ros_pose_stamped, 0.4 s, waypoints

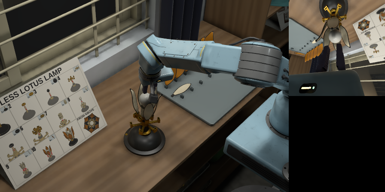R 446 321 282, 23 -12 -97, 44 90 0, 19. Base. Camera -202 1042 1139, 50 -55 -67, -73 -69 2
pose: {position: {x: 0.4459, y: 0.3208, z: 0.2825}, orientation: {x: 0.225, y: 0.966, z: -0.031, w: 0.125}}
gripper: {position: 0.0188}
base: {forward: 0.0000, left: 0.0000, turn_left: 0.000}

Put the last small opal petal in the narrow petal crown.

pose: {position: {x: 0.5001, y: 0.2351, z: 0.2648}, orientation: {x: -0.049, y: 0.995, z: -0.044, w: 0.078}}
base: {forward: 0.0000, left: -0.0001, turn_left: 0.000}
